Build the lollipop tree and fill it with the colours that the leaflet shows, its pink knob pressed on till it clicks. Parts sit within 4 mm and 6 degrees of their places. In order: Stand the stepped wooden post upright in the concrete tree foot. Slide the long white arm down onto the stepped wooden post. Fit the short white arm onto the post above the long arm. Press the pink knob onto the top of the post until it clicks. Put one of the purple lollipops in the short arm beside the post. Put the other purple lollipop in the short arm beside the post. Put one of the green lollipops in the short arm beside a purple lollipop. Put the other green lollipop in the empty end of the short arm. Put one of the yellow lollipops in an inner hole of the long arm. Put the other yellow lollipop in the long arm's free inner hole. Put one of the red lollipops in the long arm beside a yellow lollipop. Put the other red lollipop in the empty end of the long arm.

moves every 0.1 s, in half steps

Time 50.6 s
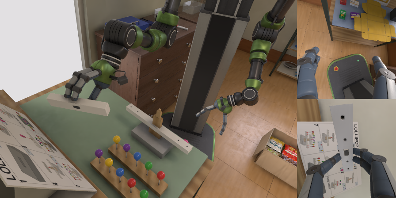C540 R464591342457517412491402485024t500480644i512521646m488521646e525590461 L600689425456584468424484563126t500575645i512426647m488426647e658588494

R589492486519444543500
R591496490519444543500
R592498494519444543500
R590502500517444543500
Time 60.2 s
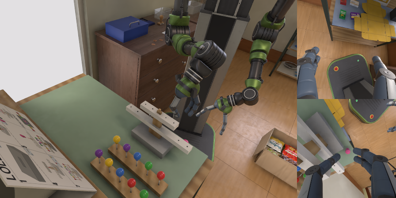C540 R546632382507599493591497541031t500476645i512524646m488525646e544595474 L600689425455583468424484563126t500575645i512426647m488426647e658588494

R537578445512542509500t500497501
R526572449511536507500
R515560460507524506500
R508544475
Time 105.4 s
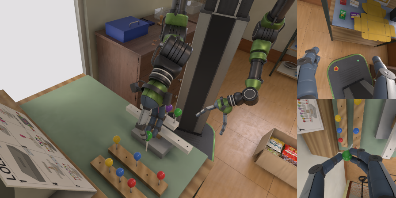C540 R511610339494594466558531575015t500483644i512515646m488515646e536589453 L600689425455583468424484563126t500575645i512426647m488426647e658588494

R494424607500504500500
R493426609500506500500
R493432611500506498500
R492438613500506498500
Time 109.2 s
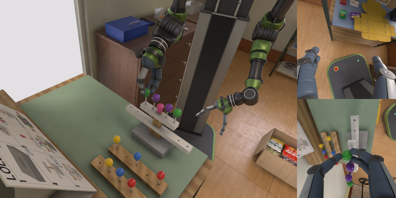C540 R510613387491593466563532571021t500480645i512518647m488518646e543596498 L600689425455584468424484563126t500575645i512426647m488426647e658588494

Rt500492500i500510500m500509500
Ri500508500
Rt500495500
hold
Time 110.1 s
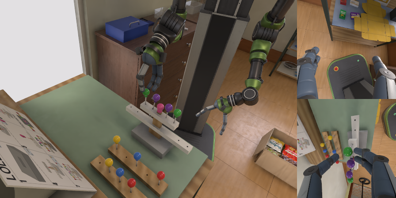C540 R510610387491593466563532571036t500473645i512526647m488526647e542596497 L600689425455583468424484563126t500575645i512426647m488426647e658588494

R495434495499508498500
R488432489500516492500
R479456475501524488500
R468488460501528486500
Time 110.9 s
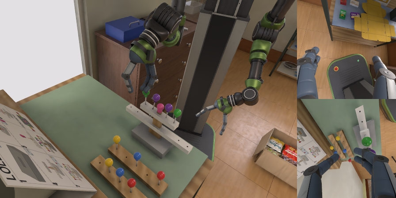C540 R501603377494594468583523551036t500473645i512526647m488526647e538595477 L600689425455584468424484563126t500575645i512426647m488426647e658588494

R458580449501540480500
R458580449498540481500
R460580452498540481500
R460580452500540482500
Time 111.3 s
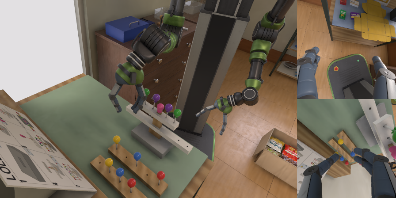C540 R494618368498595468595511529036t500473645i512526647m488526647e534593468 L600689425455584468424484563126t500575645i512426647m488426647e658588494

R463580457500540482500
R468578460500538482500
R478566472499530485500
R487550485500522490500
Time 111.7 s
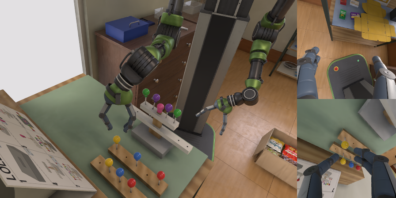C540 R487632360502595469600500505036t500473645i512526647m488526647e530590459 L600689425456584468424484563126t500575645i512426647m488426647e658588494

R495530495499514494500
hold
hold
hold
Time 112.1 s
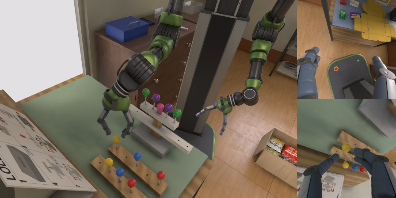C540 R486638358503595468600496497036t500473645i512526647m488526647e530590457 L600689425455584468424484563126t500575645i512426647m488426647e658588494

R501508502
R501520502
R501532504500498500500
R499536504
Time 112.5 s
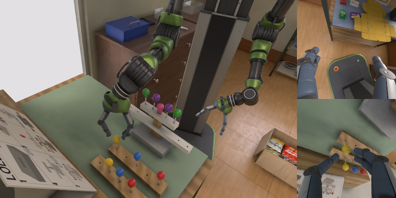C540 R486640358503595468600496497036t500473645i512526647m488526647e530590457 L600689425455584468424484563126t500575645i512426647m488426647e658588494

R500530502
R500520502
R502510500
hold
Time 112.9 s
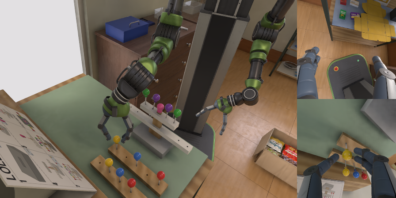C540 R486645358503595468600496498036t500473645i512526647m488526647e530590457 L600689425455584468424484563126t500575645i512426647m488426647e658588494

R501500502
Rt500503501i500496500m500496500
Rt500504501i500495500m500495500
Rt500504500i500495500m500495500
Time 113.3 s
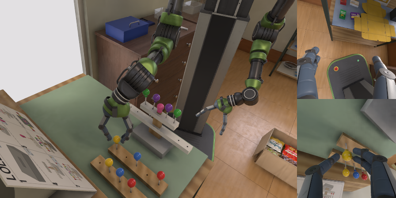C540 R486646358503595468600496498030t500476646i512523647m488523647e530590458 L600689425455584468424484563126t500575645i512426647m488426647e658588494

Rt500505500i500495500m500495500
Rt500506500i500495500m500495500
Ri500495500m500495500
Rt500505500i500495500m500495500
Rt500501500i500495500m500498500
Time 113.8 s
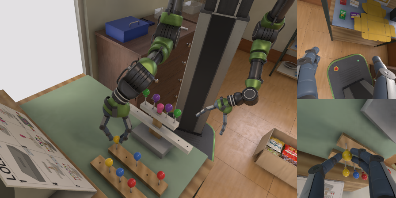C540 R486645358503595468600496498019t500481646i512517647m488518647e530590458 L600689425455584468424484563126t500575645i512426647m488426647e658588494

Rt500505498i500497499m500497499
Rt500513494i500491496m500491496
Rt500521491i500486494m500485494
Rt500521490i500484493m500484493
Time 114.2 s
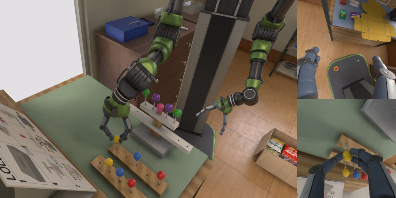C540 R486646358503595468600496498016t500483645i512516646m488517646e530590458 L600689425455584468424484563126t500575645i512426647m488426647e658588494

R500494502t500520491
R501480502m500483493
R502462500
R508440494500494502500
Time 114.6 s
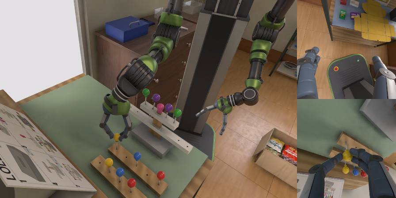C540 R486642358503595468600496498015t500484644i512516646m488517646e530590458 L600689425455584468424484563126t500575645i512426647m488426647e658588494

R516424483501488502500
R538410470501480502500
R557404460503476503500
R575404458503472503500
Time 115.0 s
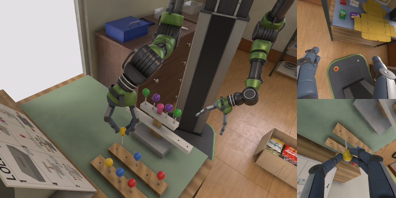C540 R493626353505595470599498510015t500484644i512516646m488517646e530589454 L600689425456584468424484563126t500575645i512426647m488426647e658588494

R588406459504472501500
R599412470502472500500
R605416479502474500500
R610426495504474501500
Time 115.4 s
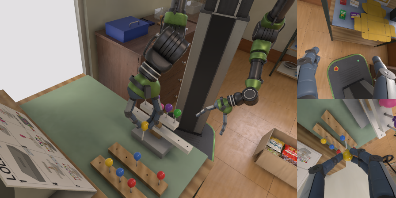C540 R510611347509596473596498527015t500484644i512516646m488517646e534586448 L600689425455584468424484563126t500575645i512426647m488426647e658588494

R614432506504472501500
R618448521503472503500
R620466532501472502500
R608502539502474500500
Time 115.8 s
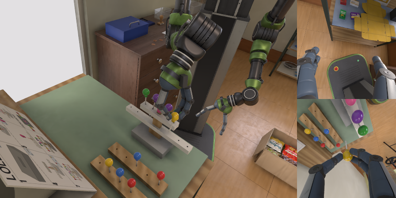C540 R531602350512596476590500543015t500484644i512516646m488517646e540586447 L600689425455584468424484563126t500575645i512426647m488426647e658588494

R587536541502476500500
R558572544504478501500
R531592542504478501500
R513586534
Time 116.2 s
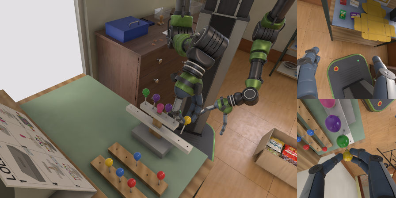C540 R542615357514597480584499555015t500484644i512516646m488517646e543590457 L600689425455583468424484563126t500575645i512426647m488426647e658588494

R503566521
R500536510
hold
hold
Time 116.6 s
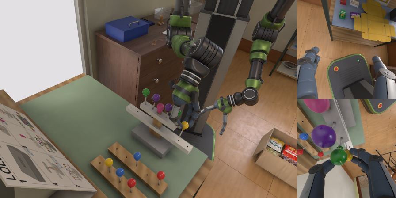C540 R542622358515597481583499556015t500484644i512516646m488517646e543592461 L600689425455584468424484563126t500575645i512426647m488426647e658588494

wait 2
R500502502t500518492
R500504502500500498500
R501506504501500496500
R501506504
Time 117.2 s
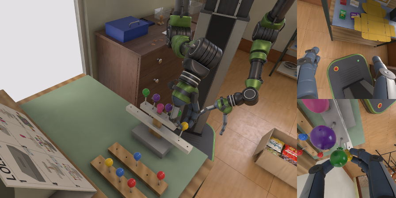C540 R542622358515597481583498556015t500484644i512516646m488517646e543592462 L600689425455584468424484563126t500575645i512426647m488426647e658588494

R500508502
R500512502
R500512502
R499512504
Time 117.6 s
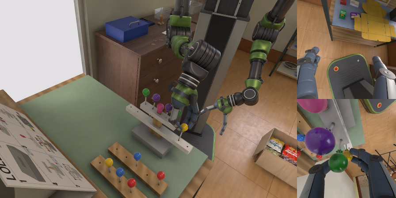C540 R542624358516597481583497556015t500484644i512516646m488517646e542592462 L600689425455584468424484563126t500575645i512426647m488426647e658588494

R499512504
R499512504
R500512502
R501512502
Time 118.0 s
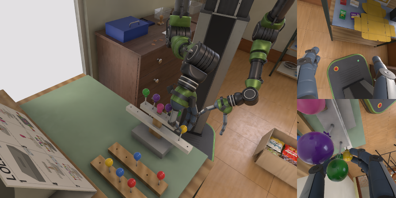C540 R542627358516597481583497556015t500484644i512516646m488517646e542592463 L600689425455584468424484563126t500575645i512426647m488426647e658588494

R501510502
R501510504
hold
hold
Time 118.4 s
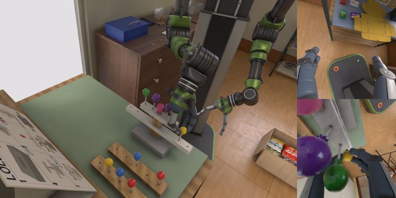C540 R542629359516597481583497556015t500484644i512516646m488517646e542592463 L600689425455584468424484563126t500575645i512426647m488426647e658588494

hold
Rt500514495i500488495m500487495
Rt500505499i500496499m500495499
Rt500499500i500501500m500501500
Rt500498500i500502500m500502500
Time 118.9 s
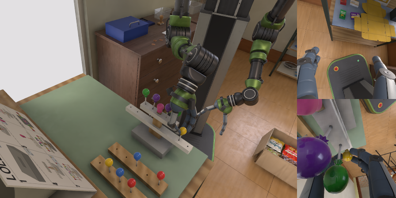C540 R542629359516597481583497556019t500482645i512517647m488518647e542592463 L600689425455584468424484563126t500575645i512426647m488426647e658588494

Rt500497500i500503500m500503500
Rt500496500i500504500m500504500
Rt500492500i500509500m500508500
Rt500494500i500507500m500506500
hold
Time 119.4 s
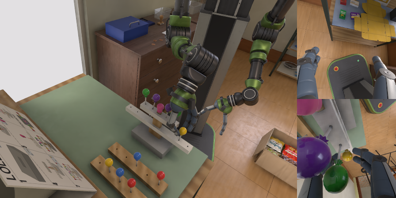C540 R542629359516597481583497556032t500475645i512524647m488524647e542592463 L600689425455584468424484563126t500575645i512426647m488426647e658588494

Rt500498500
R500496502
R500482502
R500464502
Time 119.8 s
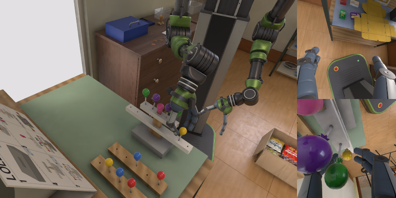C540 R542627359516597481583497556036t500473645i512526647m488526647e542592463 L600689425455584468424484563126t500575645i512426647m488426647e658588494

R500446502
R500432502
R498412501501498504500
R492394500500496508500
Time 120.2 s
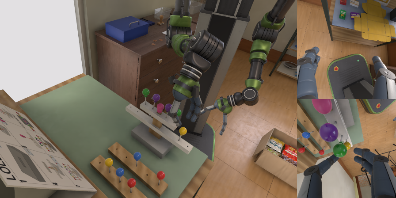C540 R541615359515597481583498556036t500473645i512526647m488526647e543591460 L600689425455584468424484563126t500575645i512426647m488426647e658588494

R479386493499496514500
R460394485498496516500
R434428475500496516500
R412468463500496516500
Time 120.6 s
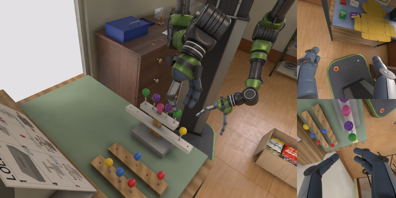C540 R535599356507598481581505558036t500473645i512526647m488526647e542588452 L600689425455583468424484563126t500575645i512426647m488426647e658588494

R399512458500496516500
R395542455498496516500
R399564458498496518500
R402576461498494518500
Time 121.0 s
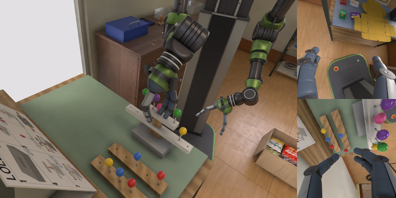C540 R514606348497598482578514561036t500473645i512526647m488526647e538586448 L600689425455584468424484563126t500575645i512426647m488426647e658588494

R404580462498494518500
R405582460496494518500
R407584460496496519500
R409586460496496519500
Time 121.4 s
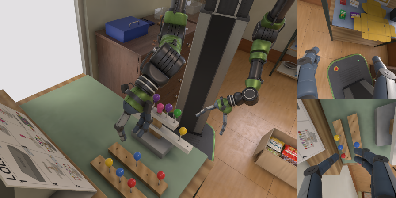C540 R497621340487597481574523563036t500473645i512526647m488526647e533585446 L600689425455584468424484563126t500575645i512426647m488426647e658588494

R414586464498496518500
R424582466498496516500
R446572477497496514500
R468556487498496510500
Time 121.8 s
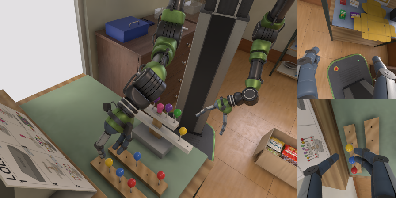C540 R484633335479596480571529564036t500473645i512526647m488526647e529582442 L600689425456584468424484563126t500575645i512426647m488426647e658588494

R489534495
R498514500497500503500
R501502502498500501500
hold
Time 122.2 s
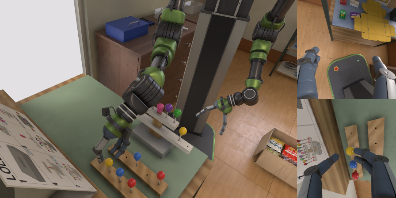C540 R483638335477595479570531565036t500473645i512526647m488526647e529582441 L600689425455584468424484563126t500575645i512426647m488426647e658588494

hold
R500508500
R502520500
R502530500
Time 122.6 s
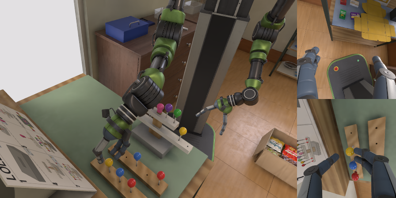C540 R483639334477595479569531565036t500473645i512526647m488526647e529582441 L600689425455584468424484563126t500575645i512426647m488426647e658588494

R502534500
R502528500
R502520500
R501510502
